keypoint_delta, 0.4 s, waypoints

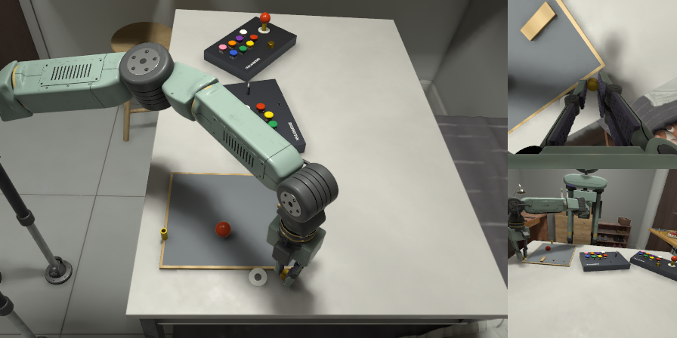R 115 761 400, 0 100 0, 82 0 -58, 17. Camera 789, 5 76 65, 100 -7 0

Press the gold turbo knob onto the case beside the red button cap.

R500494502509499495492499506
